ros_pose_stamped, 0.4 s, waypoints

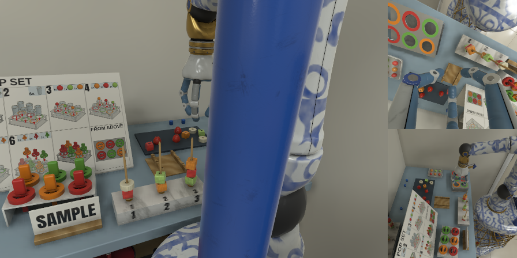R 386 -44 211, 0 -1 -100, 12 99 -1, 38, tips 0 -27 147, 24 13 146, -24 14 146. Base. Camera -178 248 438, 82 -41 -40, -43 -90 5
pose: {position: {x: 0.3857, y: -0.0436, z: 0.2115}, orientation: {x: -0.059, y: -0.998, z: 0.003, w: 0.002}}
gripper: {position: 0.0381}
thumb: {thumb_x: 0.0000, thumb_y: -0.0269, thumb_z: 0.1466}
index: {index_x: 0.0236, index_y: 0.0134, index_z: 0.1461}
middle: {middle_x: -0.0235, middle_y: 0.0136, middle_z: 0.1464}
base: {forward: 0.0000, left: 0.0000, turn_left: 0.000}

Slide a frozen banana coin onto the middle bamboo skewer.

pose: {position: {x: 0.5079, y: -0.1234, z: 0.1848}, orientation: {x: -0.016, y: -1.000, z: 0.004, w: 0.001}}
gripper: {position: 0.0393}
thumb: {thumb_x: 0.0000, thumb_y: -0.0273, thumb_z: 0.1467}
index: {index_x: 0.0242, index_y: 0.0136, index_z: 0.1462}
middle: {middle_x: -0.0242, middle_y: 0.0141, middle_z: 0.1464}
base: {forward: -0.0001, left: 0.0000, turn_left: 0.000}
